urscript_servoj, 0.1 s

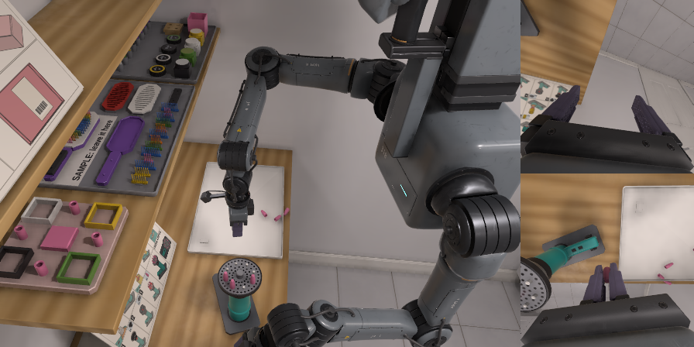R joints 89 27 -113 101 -68 -5 -17, 448 -127 193, 0 0 -100, 1 -100 0, 13. L joints -5 0 5 120 6 -86 -11, 479 301 204, 48 6 -88, -2 100 6, 94. Torso joints 723. Base. Camera 515 698 1175, -11 -73 -67, -99 12 4
servoj([1.5576, 0.4632, -1.9638, 1.7545, -1.1820, -0.0879, -0.3006]) # right
rq_move(220) # right
servoj([-0.0894, 0.0054, 0.0898, 2.0893, 0.1126, -1.5011, -0.1982]) # left
rq_move(0) # left
set_torso([0.723])
set_base([0.000, 0.000, 0.0000])

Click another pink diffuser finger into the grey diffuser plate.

servoj([1.5903, 0.3378, -1.9218, 1.7196, -1.2297, -0.0369, -0.2312]) # right
rq_move(254) # right
servoj([-0.0894, 0.0034, 0.0917, 2.0899, 0.1112, -1.5019, -0.1995]) # left
set_base([0.000, 0.000, -0.0002])
